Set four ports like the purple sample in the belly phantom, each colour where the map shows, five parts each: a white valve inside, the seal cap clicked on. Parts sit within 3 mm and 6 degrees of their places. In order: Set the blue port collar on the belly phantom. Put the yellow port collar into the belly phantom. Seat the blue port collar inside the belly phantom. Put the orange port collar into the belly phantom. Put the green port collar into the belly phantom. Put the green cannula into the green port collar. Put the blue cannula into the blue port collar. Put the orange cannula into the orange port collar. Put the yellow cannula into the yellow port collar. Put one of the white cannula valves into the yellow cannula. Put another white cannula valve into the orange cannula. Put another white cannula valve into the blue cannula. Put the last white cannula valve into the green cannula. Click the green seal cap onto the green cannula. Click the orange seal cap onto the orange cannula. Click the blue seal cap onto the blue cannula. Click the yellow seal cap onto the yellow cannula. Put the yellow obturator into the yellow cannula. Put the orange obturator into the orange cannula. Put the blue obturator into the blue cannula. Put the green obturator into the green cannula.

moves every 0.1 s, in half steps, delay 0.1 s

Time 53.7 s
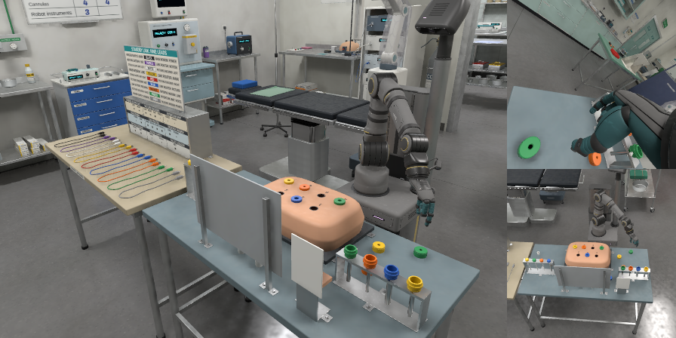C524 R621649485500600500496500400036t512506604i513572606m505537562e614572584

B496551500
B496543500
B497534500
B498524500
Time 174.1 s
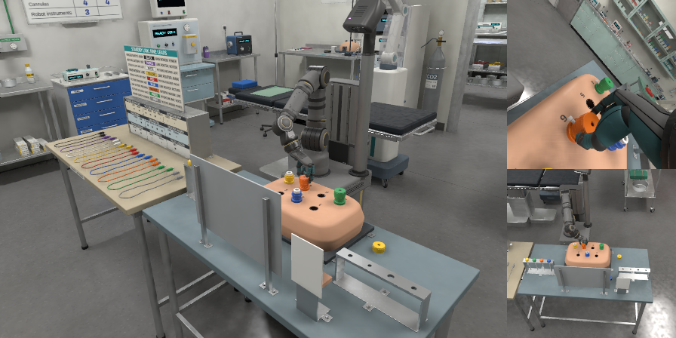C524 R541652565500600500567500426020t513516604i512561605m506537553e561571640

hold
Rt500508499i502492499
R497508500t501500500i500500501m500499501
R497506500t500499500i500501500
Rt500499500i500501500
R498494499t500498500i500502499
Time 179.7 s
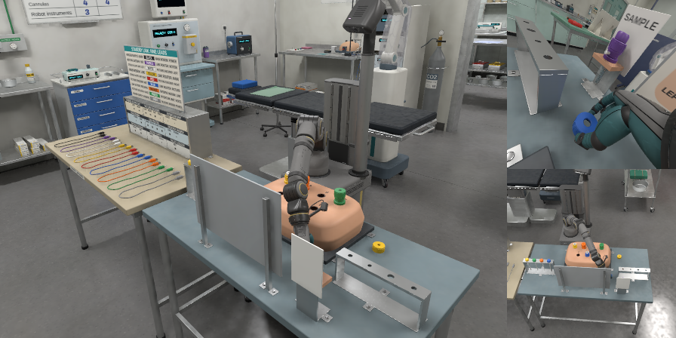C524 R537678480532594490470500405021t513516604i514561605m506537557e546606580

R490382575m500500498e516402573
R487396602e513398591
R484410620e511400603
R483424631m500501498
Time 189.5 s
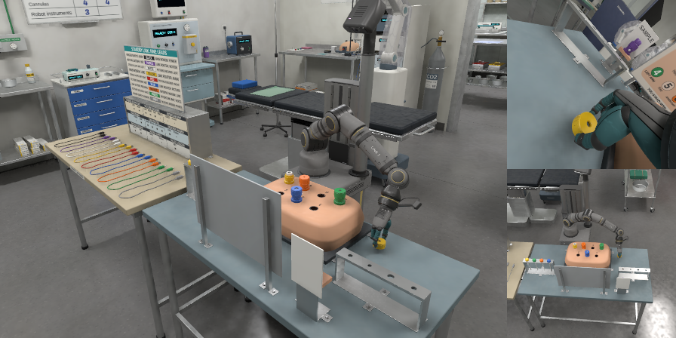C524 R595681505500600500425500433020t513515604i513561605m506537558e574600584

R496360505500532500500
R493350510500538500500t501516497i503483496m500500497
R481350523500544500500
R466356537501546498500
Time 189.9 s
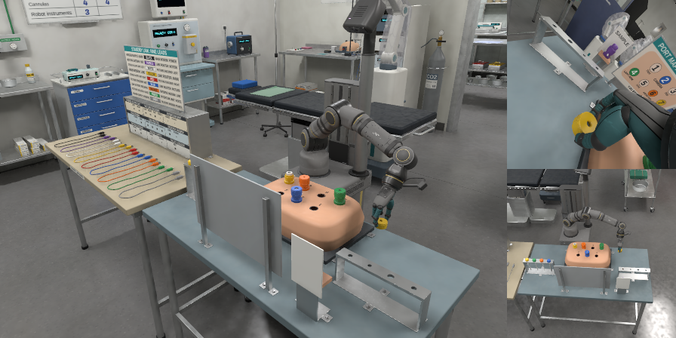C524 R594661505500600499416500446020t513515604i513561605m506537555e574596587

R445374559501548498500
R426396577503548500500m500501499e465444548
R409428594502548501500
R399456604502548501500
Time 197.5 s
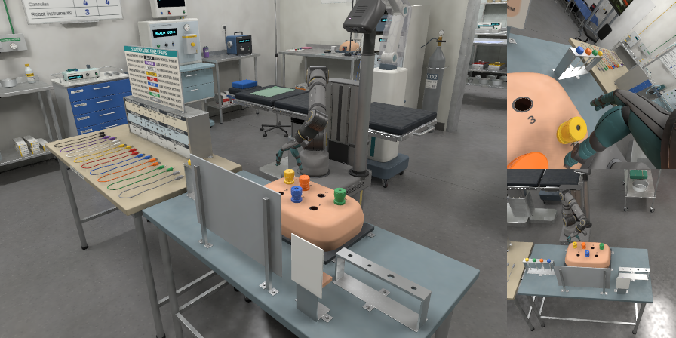C524 R527644580500600500416500554080t512489603i520588605m505589606e562572641

R492494501t500510502i500494501m500495500
R482488504500498500500t500516502i500489501m500489500
R455486514500496500500t500515501i500490500m500489500
R425488524500492500500t500510500m500489500
R392492535500488500500t500507500i500494499m500489500
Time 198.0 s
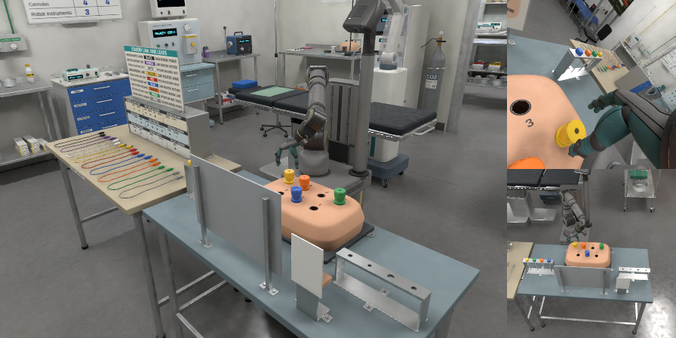C524 R525642580500600500415500553063t512503605i520577607m505580606e562572642

R370494541500484500500t500504500i500497500m500495500
R358496545500480500500t500503500i500496500m500495500
R351498547499476502500i500496500
R350498549500476503500t500502500i500499500
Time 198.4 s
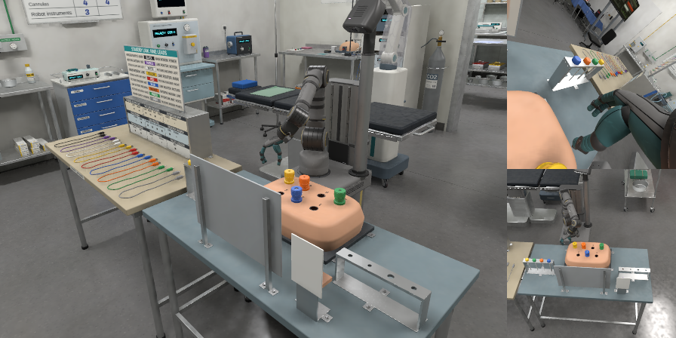C524 R508641586501600500412501547050t512509605i520572606m505571606e562572645

R349498550500474503500t500500499i500499500
R349498550500476503500t500502500i500499500m500498500
R349496550500474503500t501509499i500495500m500495499
R347498549500476503500t500499500i500499500m501500500
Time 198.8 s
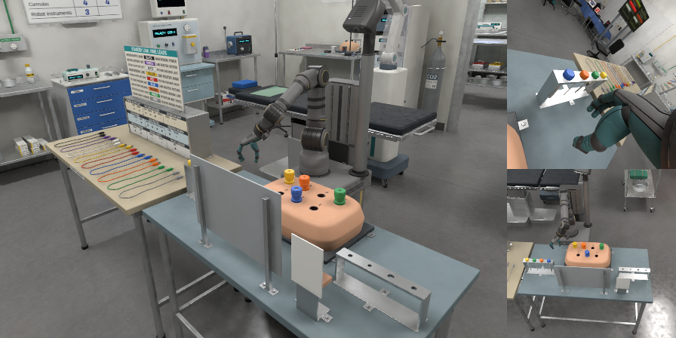C524 R486641593501600500406501535046t512510604i520570606m505568606e560572643

R347498549499474502500
R347498549499476502500t500495500m500503500
R347496549500476503500t500498500
R347496549500476503500
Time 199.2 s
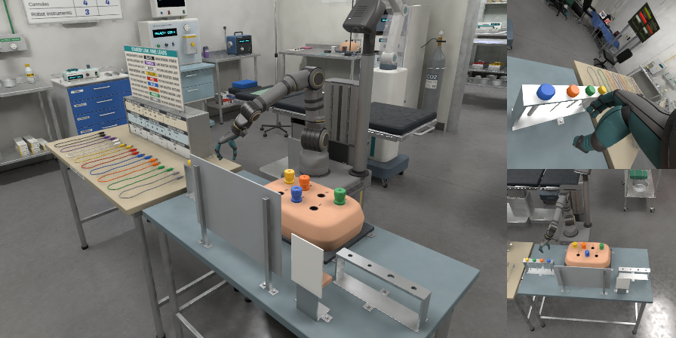C524 R464641601502600500403502523045t513511604i520568606m506568606e554572635

R347496549500476503500
R353498548499478504500
R364500544499480504500
R392508535
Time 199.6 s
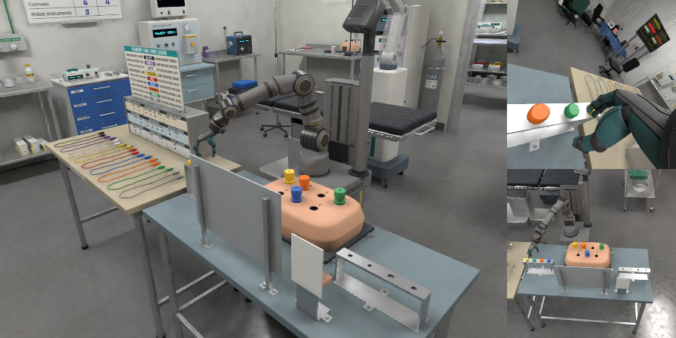C524 R441640608502600500401502511046t513510604i520569606m505569605e541575625

R423516523
R456522512499496502500
R479524505
R492520501
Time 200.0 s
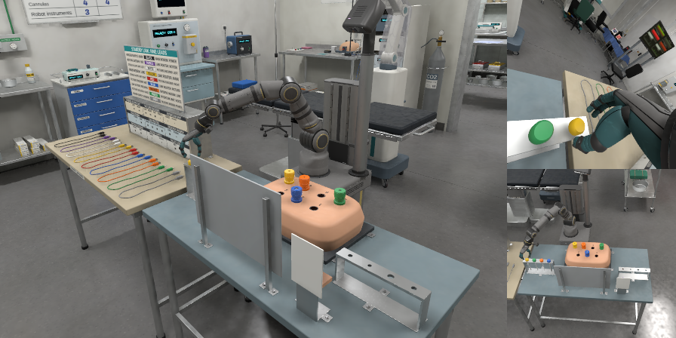C524 R427642613501600500400501505046t513510604i520569606m505569605e530580622

R497516500
hold
hold
hold
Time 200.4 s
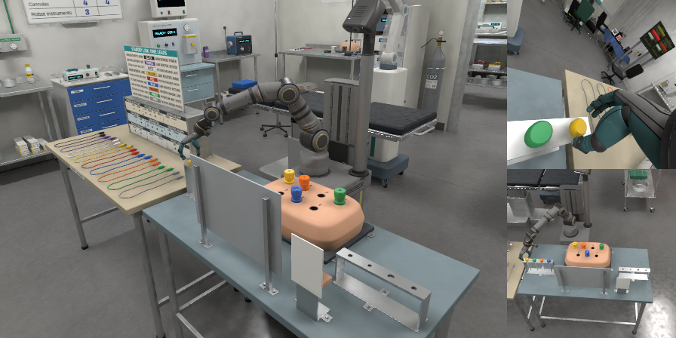C524 R426645614500600500400500505046t513510604i520569606m505569605e529581622

R498502499
hold
hold
hold
hold
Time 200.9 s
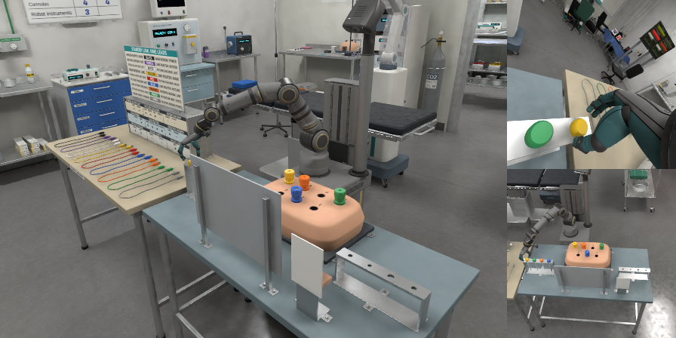C524 R426645614500600500400500505046t513510604i520569606m505569605e528581622

R500510500t500505500i500495500m500495500
R501522498
R501528498t500505500i500495500m500495500
R501526498t500504500i500494500m500495500
R500518500t500504500i500494500m500495500
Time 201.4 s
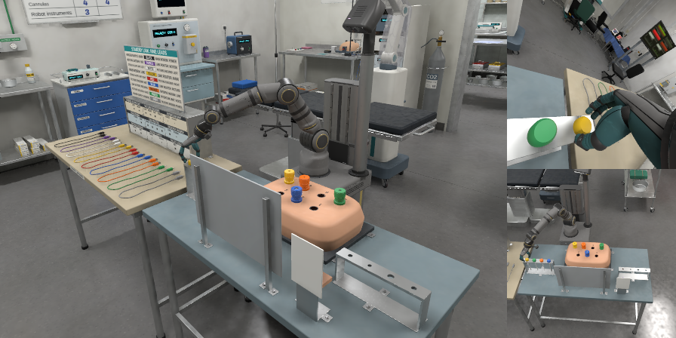C524 R426648613500600500400500505036t513515604i520563606m505563605e528581622

Rt500504500i500494500m500495500
Rt500504500i500494500m500495500
Rt500504500i500494500m500495500
Rt500499500i500499500m500495500
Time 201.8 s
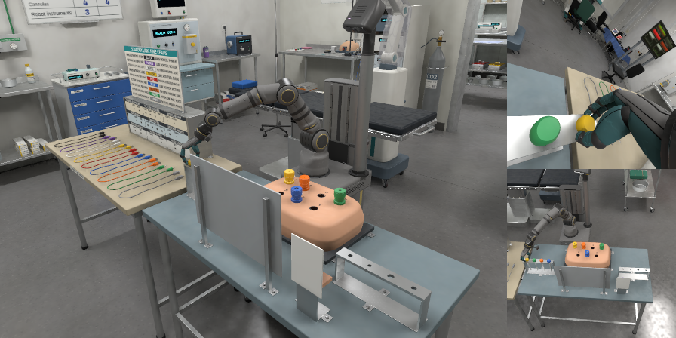C524 R426650613500600500400500505026t513518605i520557606m505558605e528581621

R500498500t500504499i500497499m500499499
R500494500t501512497i499494498m500497498
R500484500t501517496i499493498m500496498
R500466500t501515497i499493498m500495498
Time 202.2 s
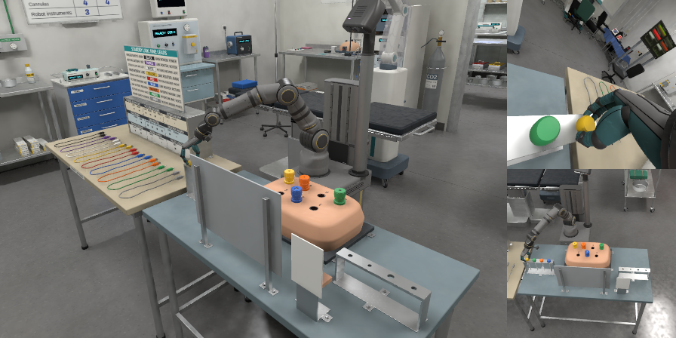C524 R426650613500600500400500505024t513519604i520555606m505556605e528581621

R500442500t501515497i499492498m500493498
R500410500
R500380500
R500358500t502515496i498491497
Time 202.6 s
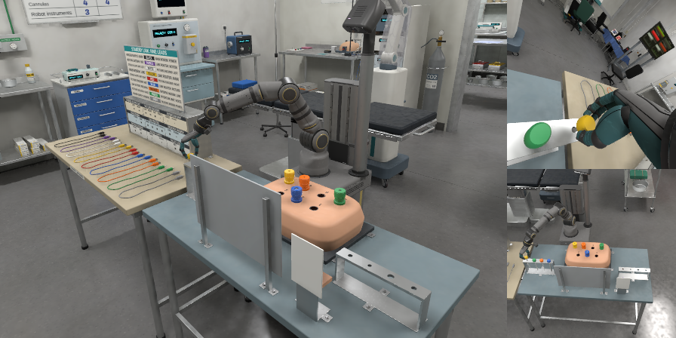C524 R426641613500600500400500505023t513520604i520555606m505556605e529580622

R500348500t502516496
R502352501
R510364497m500493497
R542394486500502500500
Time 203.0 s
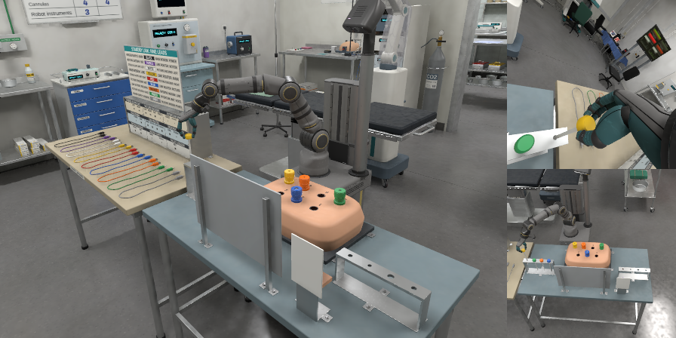C524 R426618613500600500400500505023t513520604i520555605m505556605e530580624

R580426472500504500500
R616456461500508500500
R636474456500510500500
R644486452501512498500
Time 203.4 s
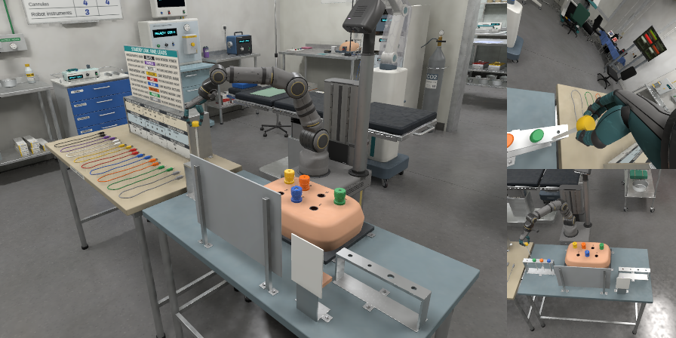C524 R438606609500600500400500507023t513520604i520555605m505556605e537576625

R647492452501512498500
R648494450501512498500
R648494450501512498500
R648494450500510500500
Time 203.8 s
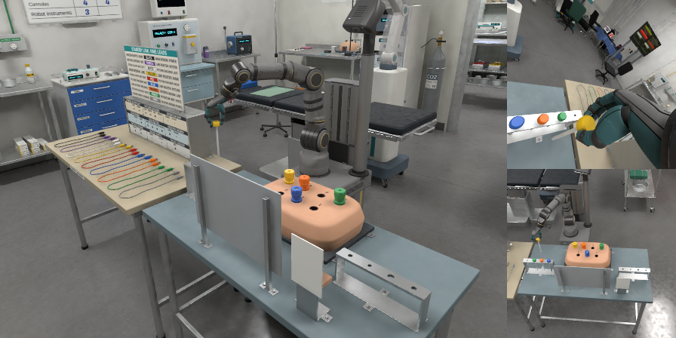C524 R460605601500600500401500513023t513520605i520555605m505556605e554572635

R648494450500512500500
R648494450501512498500
R649496448501512498500
R649496448501512498500e524508535
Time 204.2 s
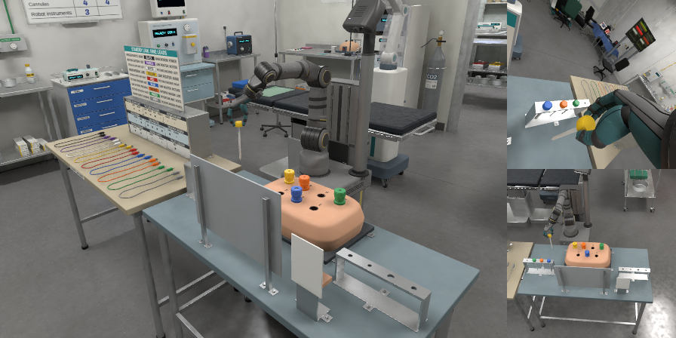C524 R483604593499600500402499519023t513520605i520555605m505556605e563572645

R649496448501512498500
R650496451501512498500
R648496450500512497500
R644498452500510497500
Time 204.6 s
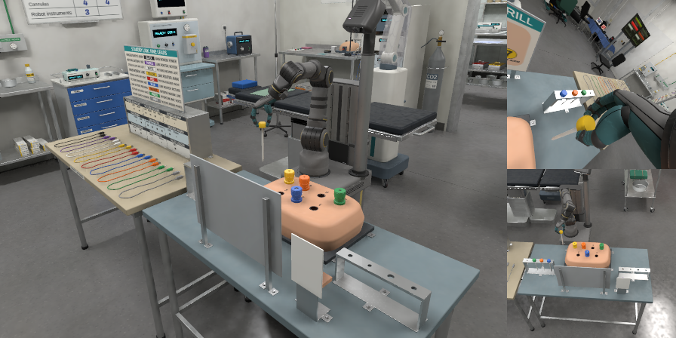C524 R505603585499600500403499525023t513520605i520555605m505556605e567573649

R632500455500508497500
R606506464
R576514474501504498500
R545520483
